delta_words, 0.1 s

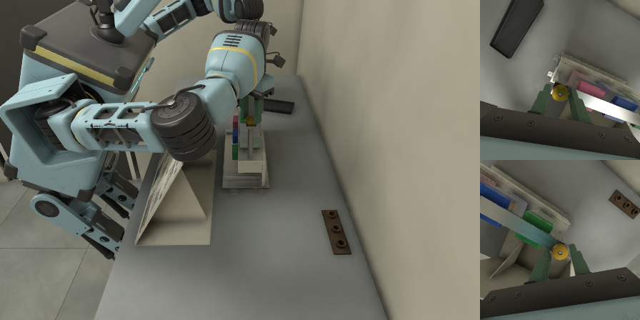R 28 443 779, 1 100 0, 71 -1 -70, 36. L 27 449 1082, 0 100 0, 18 0 -98, 36. Base. Camera 690, 0 60 80, 100 0 0

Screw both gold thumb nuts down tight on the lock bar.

R right 0 tipaway 0 close 17 L right 0 close 17 B500500500
